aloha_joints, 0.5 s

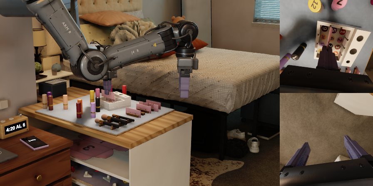R joints 24 -9 -33 83 18 -109 17, 500 7 1078, 0 0 -100, 0 100 0, 94. L joints 1 10 83 74 -41 -86 -92, 147 651 889, 4 -5 -100, 77 64 0, 2. Torso joints 731. Base. Camera 423 -1424 1460, -5 96 -27, 100 5 0
[0.015, 0.167, 1.451, 1.297, -0.715, -1.495, -1.611, 0.02, 0.426, -0.165, -0.572, 1.443, 0.306, -1.902, 0.296, 1.00, 0.731, 0.000, 0.000, 0.000]

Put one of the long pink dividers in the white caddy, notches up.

[0.006, 0.169, 1.437, 1.286, -0.705, -1.477, -1.607, 0.00, 0.426, -0.165, -0.572, 1.443, 0.306, -1.902, 0.296, 1.00, 0.731, 0.000, 0.000, 0.000]
